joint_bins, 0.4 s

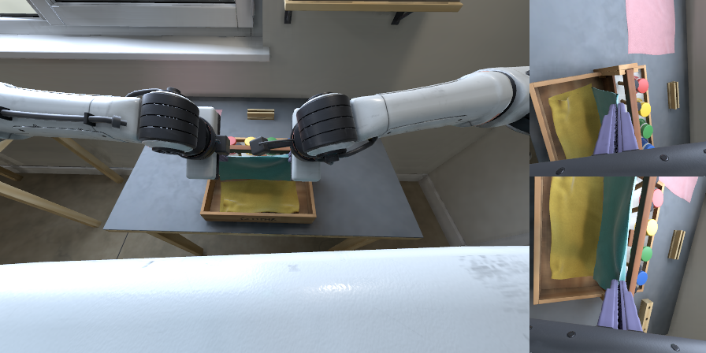R joints 90 30 -94 129 -122 93 12, 429 -89 168, 50 -3 -87, 87 -5 50, 2. L joints 91 36 -95 130 58 -87 3, 440 100 167, 50 -3 -87, 87 -5 50, 2. Torso joints 348. Base. Head -2 58. Camera 139 -2 542, 53 -2 -85, -3 -100 0

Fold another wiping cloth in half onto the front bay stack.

120 127 116 126 104 123 132 7 119 127 118 124 104 134 131 7 128 128 128 128 128 128
